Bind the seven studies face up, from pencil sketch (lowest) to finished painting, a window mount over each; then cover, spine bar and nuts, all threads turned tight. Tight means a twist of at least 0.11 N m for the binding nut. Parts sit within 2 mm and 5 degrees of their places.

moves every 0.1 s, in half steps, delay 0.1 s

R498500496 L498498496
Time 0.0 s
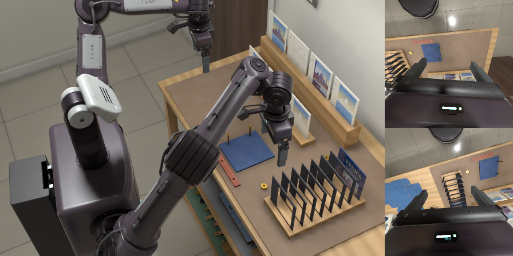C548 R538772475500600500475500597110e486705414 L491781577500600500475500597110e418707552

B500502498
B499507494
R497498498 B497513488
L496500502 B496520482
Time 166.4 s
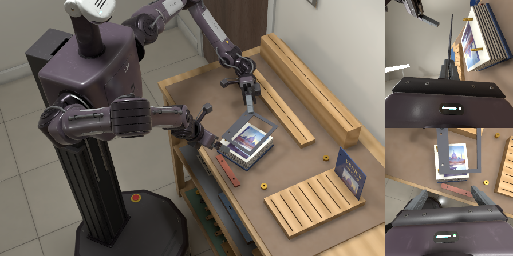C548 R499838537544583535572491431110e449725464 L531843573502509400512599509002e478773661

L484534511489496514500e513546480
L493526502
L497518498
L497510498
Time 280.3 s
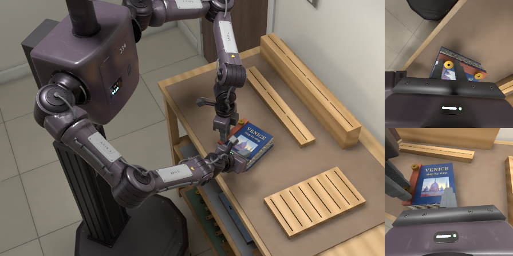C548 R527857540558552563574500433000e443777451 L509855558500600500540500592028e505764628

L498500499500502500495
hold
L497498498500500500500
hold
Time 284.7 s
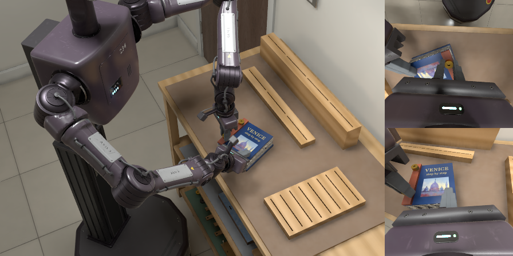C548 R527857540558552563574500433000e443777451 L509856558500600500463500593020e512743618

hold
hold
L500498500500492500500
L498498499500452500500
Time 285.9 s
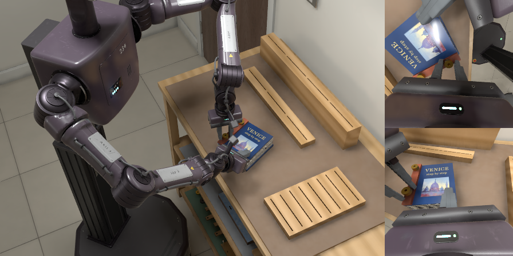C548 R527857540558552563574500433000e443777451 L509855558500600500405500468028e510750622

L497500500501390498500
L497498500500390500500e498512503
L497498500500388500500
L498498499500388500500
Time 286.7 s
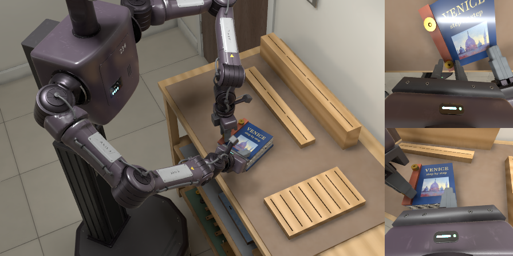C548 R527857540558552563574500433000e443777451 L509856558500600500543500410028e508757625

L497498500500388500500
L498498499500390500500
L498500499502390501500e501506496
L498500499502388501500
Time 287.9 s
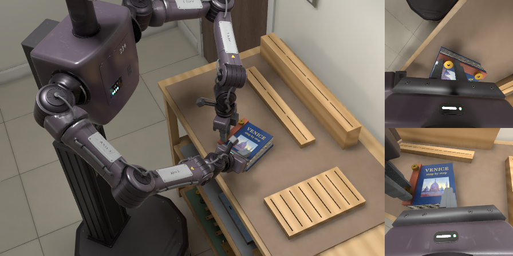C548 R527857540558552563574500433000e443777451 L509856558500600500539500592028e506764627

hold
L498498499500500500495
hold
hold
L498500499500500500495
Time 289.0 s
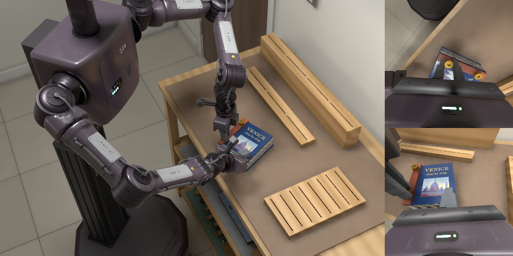C548 R527857540558552563574500433000e443777451 L509856558500600500539500592020e506764627

L497500500500600500500
L497500500500610500500
L497500500500612500500e508484493
L497500500500610500500
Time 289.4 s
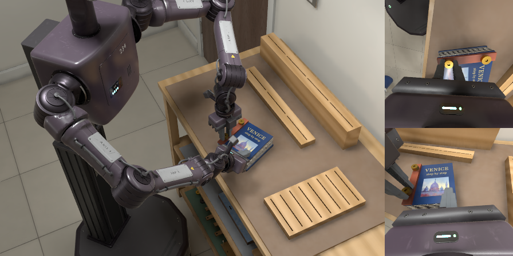C548 R527857540558552563574500433000e443777451 L509856558500600501588500548020e506763627

L497500500500610500500
L497500500500612500500
L497500500500612500500
L497500500500610500500e506484492
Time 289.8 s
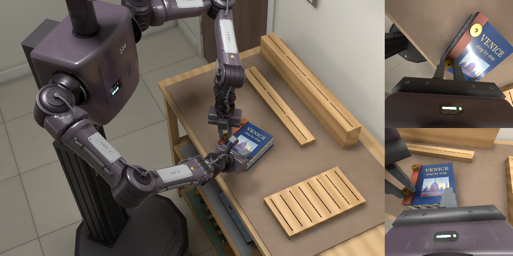C548 R527857540558552563574500433000e443777451 L509856558500600500594500467020e507760626

L497500500500610500500
L497500500500612500500
L497500500500612500500
L497500500500612500500e507482491
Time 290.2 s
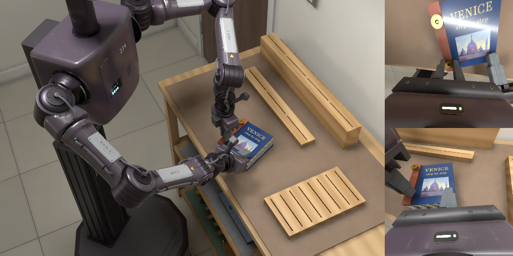C548 R527857540558552563574500433000e443777451 L509856558501600500538500407020e508757625

L497500500502612501500
L497500500502610501500
L497500500500610500500
L497500500500612500500
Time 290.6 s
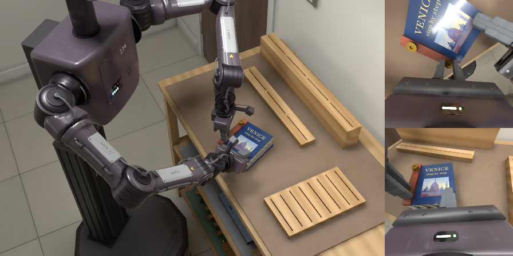C548 R527857540558552563574500433000e443777451 L509856558500600500456500410020e509753624

L497500500500612500500
L497500500500610500500e507478488
L497500500500610500500
L497500500500612500500
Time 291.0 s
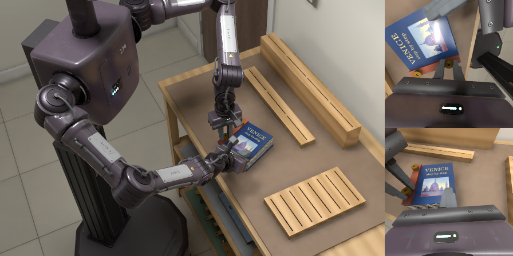C548 R527857540558552563574500433000e443777451 L509856558500600500404500474020e510750622

L497500500500612500500
L497500500500612500500
L497500500500610500500
L497500500500610500500e508478481
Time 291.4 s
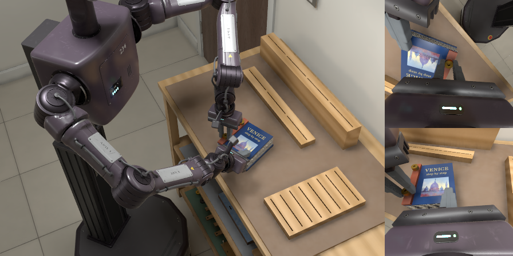C548 R527857540558552563574500433000e443777451 L509856558500600500417500555020e511747621

L497500500500586500500
L497500500500542500500
hold
hold
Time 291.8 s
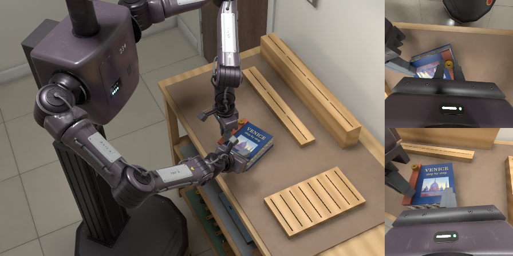C548 R527857540558552563574500433000e443777451 L509856558500600500462500593020e512743618

L497500500500500500510
L497500500500500500508
hold
hold
L500498497500492500500
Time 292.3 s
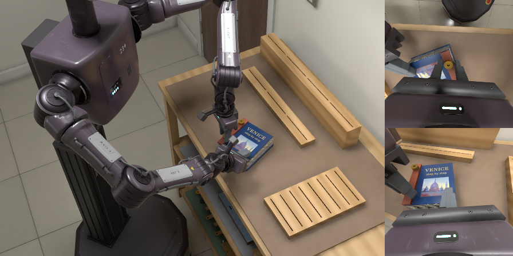C548 R527857540558552563574500433000e443777451 L508856558500600500463500593030e512743618

L500498497500456500500
L498498499500418500500
L499498502500400500500
L499498502500398500500
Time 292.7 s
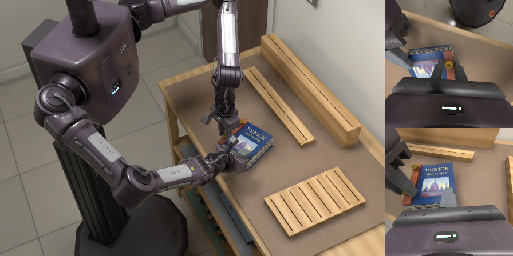C548 R527857540558552563574500433000e443777451 L508856558500600500435500576028e511745619

L498500499500398500500
L497500498501396498500e500514500
L498498499501396498500
L498498499500398500500
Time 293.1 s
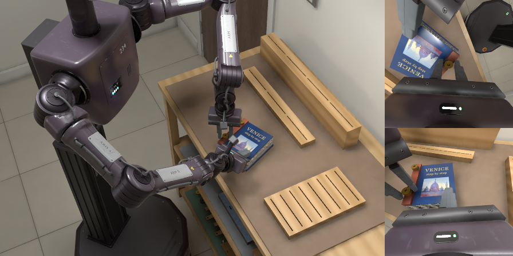C548 R527857540558552563574500433000e443777451 L508856558500600500400500508028e510749622

L498500499500398500500
L497500500500396500500
L497498500500396500500e498510503
L497498500500398500500
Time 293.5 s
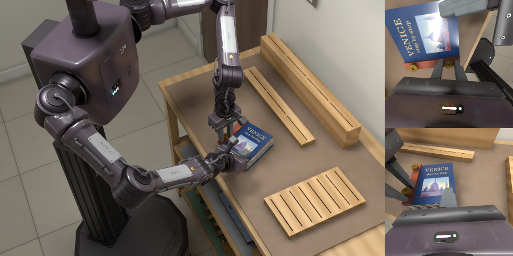C548 R527857540558552563574500433000e443777451 L509856558500600500424500435028e509753624

L498498499500398500500
L498500499500398500500
L498500499501396498500
L498500499500396500500e499510494
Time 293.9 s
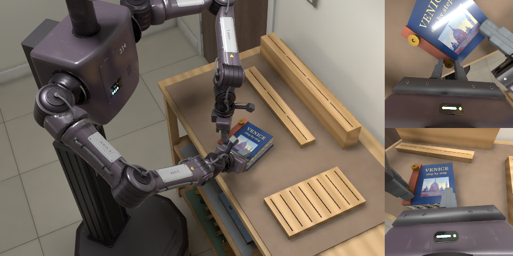C548 R527857540558552563574500433000e443777451 L509856558500600500492500400028e508756625

L498498499500398500500
L498498499500398500500
L497498500500398500500
L497498500500396500500
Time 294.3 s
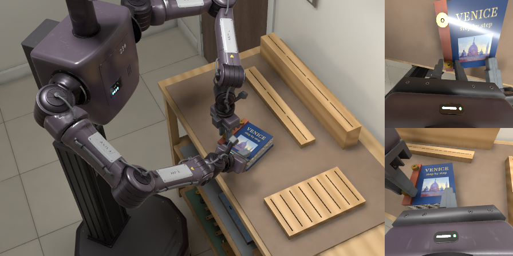C548 R527857540558552563574500433000e443777451 L509856558500600500565500424028e508758626

L497500500500398500500e498508499
L498500499500398500500
L498498499500396500500
L497498500502404501500
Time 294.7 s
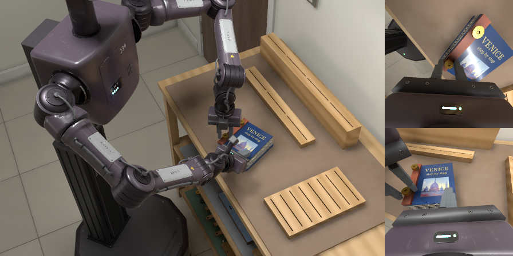C548 R527857540558552563574500433000e443777451 L509856558500600500600500492028e507761627

L500498500500440500500
L498500499500480500500
hold
hold
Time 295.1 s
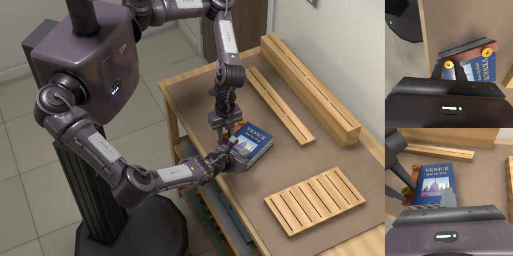C548 R527857540558552563574500433000e443777451 L509856558500600500593500538028e506763627

L498498499500500500495
hold
hold
L497498500500500500495
hold
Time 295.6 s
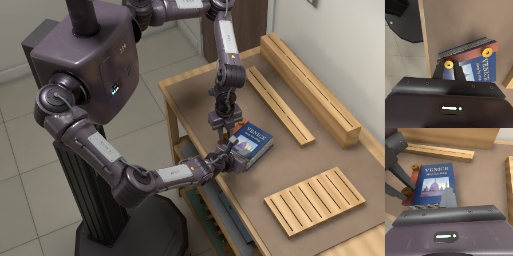C548 R527857540558552563574500433000e443777451 L509856558500600500593500538023e506763627

L497498500501500498495
hold
hold
L497498500500508500500
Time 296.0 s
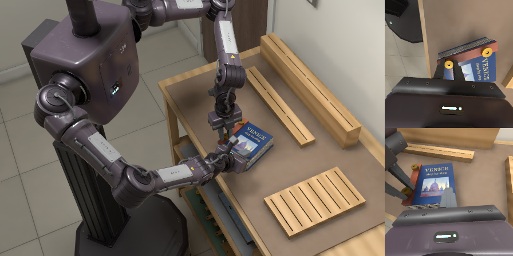C548 R527857540558552563574500433000e443777451 L509856558500600500593500538020e506763627

L497498500500546500500
L497498500500584500500e506488492
L497498500500602500500
L497498500500606500500
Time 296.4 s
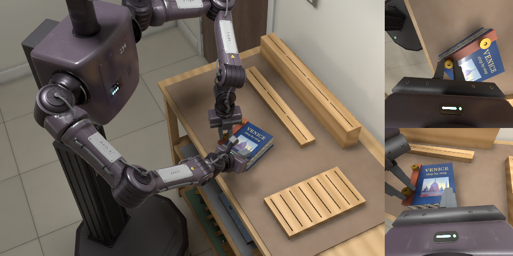C548 R527857540558552563574500433000e443777451 L509856558500600500600500505020e507761627

L497498500500604500500
L497498500500604500500e507484491
L497498500500606500500
L497498500500606500500
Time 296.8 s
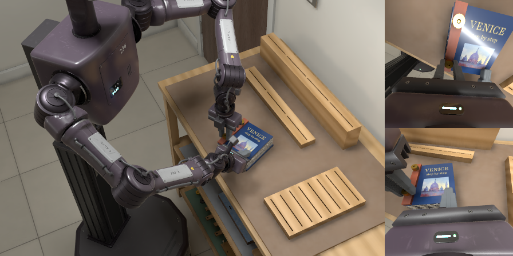C548 R527857540558552563574500433000e443777451 L509856558500600500574500432020e508759626

L497498500500604500500
L497498500500606500500e506486489
L497498500500606500500
L497498500500606500500
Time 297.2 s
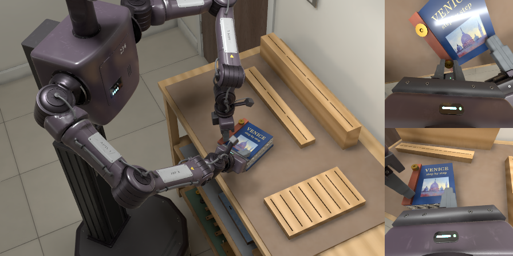C548 R527857540558552563574500433000e443777451 L509856558500600500502500400020e509756625

L497498500500606500500
L497498500500606500500e506484489
L497498500500604500500
L497498500500604500500
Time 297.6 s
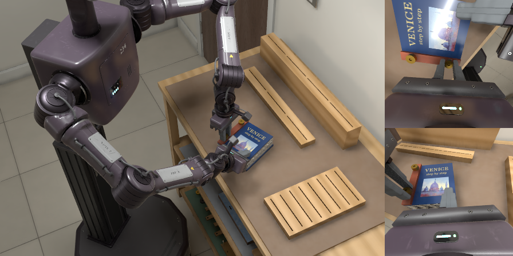C548 R527857540558552563574500433000e443777451 L509856558500600500429500429020e509753624

L497498500500606500500e505484486
L497498500500606500500
L497498500500606500500
L497498500500606500500
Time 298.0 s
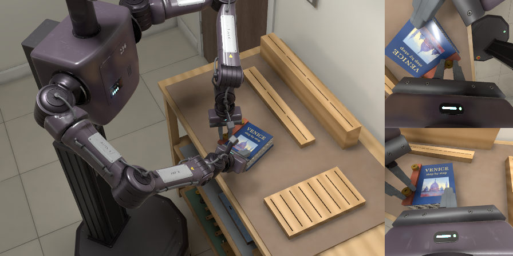C548 R527857540558552563574500433000e443777451 L509856558500600500400500501020e510749622

L497498500500606500500e505480484
L497498498500600500500
L497498498500564500495
hold
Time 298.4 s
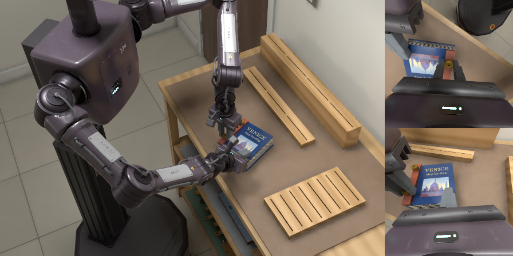C548 R528857540558552563574500433000e443777451 L509856558500600500423500564022e511745620

hold
L497498500500500500505
hold
hold
L497498500500500500529
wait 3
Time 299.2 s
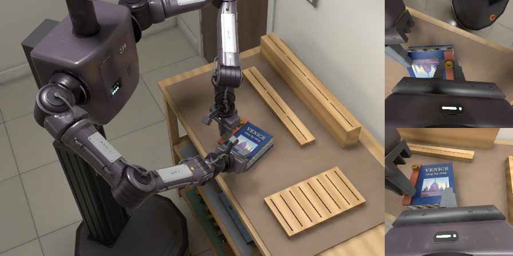C548 R527857540558552563574500433000e443777451 L508856558500600499437500578020e511745620

hold
hold
hold
hold
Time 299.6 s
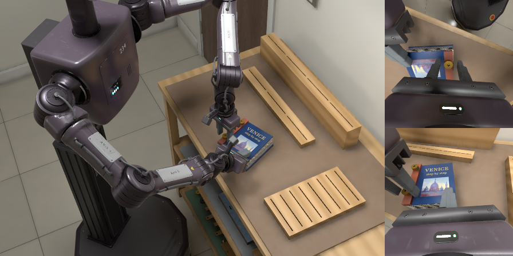C548 R527857540558552563574500433000e443777451 L508856558500600499437500578049e511745620

R495488496 L500488500
R495458494 L498468499
R496428479 L506450505501492498500
R492416455 L519442518501482498500
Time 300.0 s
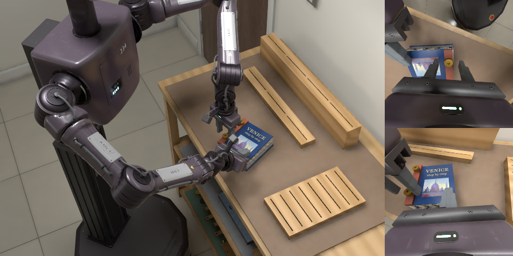C548 R527853539557553563574500432000e443775449 L509853558500600499437500578049e511744621

R491424443 L535450533500474500500
R492438448 L551466545500470500500
R494460465 L562476551500470500500
L565478553502470501500
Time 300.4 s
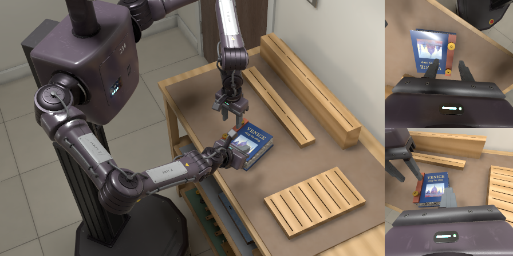C548 R526837528558553562574500432000e437764439 L517843565500600500424500565049e507739630

L564478555502472501500e485490526
R497500500 L564476555500472500500e486490522
L556478549501470498500
L543482539501470498500
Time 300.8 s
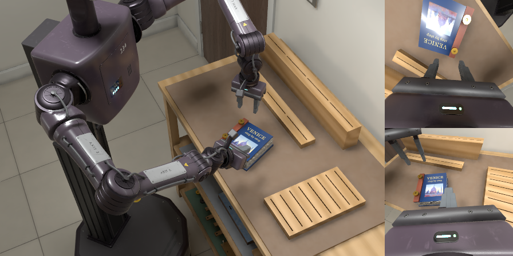C548 R526835527557553563574500433000e436763438 L531838577499600500411499546049e503738638

L527488524501478498500
L513494510
L502498501500498500500
hold
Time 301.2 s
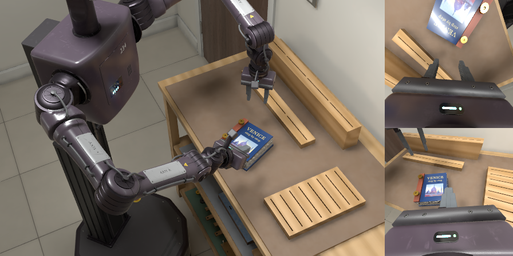C548 R526835527557553563574500432000e436763437 L539836583500600500405500532049e501738640

L496498499
hold
hold
R497498498
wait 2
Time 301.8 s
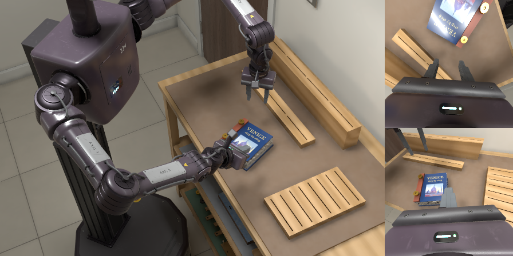C548 R526835527557553563574500432000e436763437 L539836583500600500405500532049e501738640

R496498499
hold
R497498498500500500540
R498498499500500500540
R498500499500500500540
R497500500500500500540
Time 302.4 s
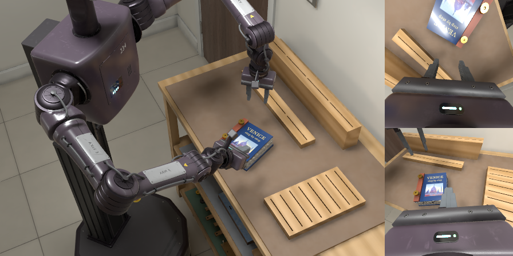C548 R526835526557553563574500433000e436762437 L539836583500600500405500532049e501738640

R496498499500500500540
R496498499501500498532
hold
R497500500500500500500
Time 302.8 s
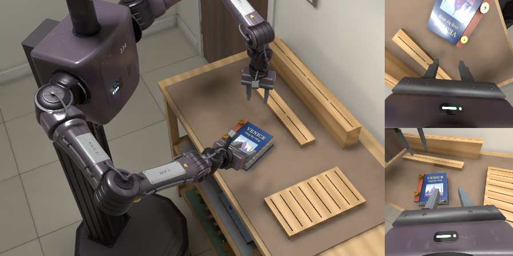C548 R526835527558552563574500432050e436763437 L539836583500600500405500532049e501738640

R498498499
hold
hold
hold
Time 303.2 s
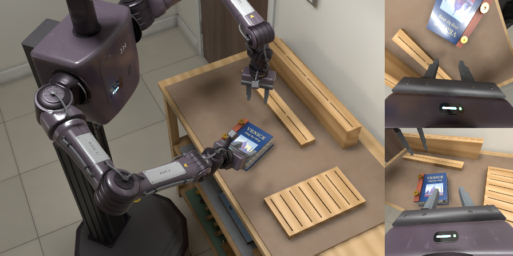C548 R526835526557553563574500432050e436763437 L539836583500600500405500532049e501738640

hold
hold
hold
hold
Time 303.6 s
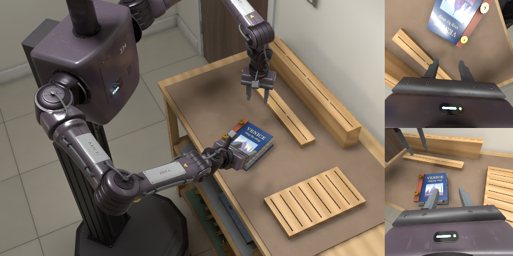C548 R526835526557553563574500432050e436763437 L539836583500600500405500532049e501738640

hold
hold
hold
hold
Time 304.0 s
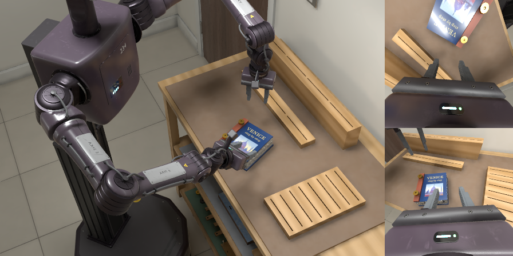C548 R526835526557553563574500432050e436763437 L539836583500600500405500532049e501738640

done
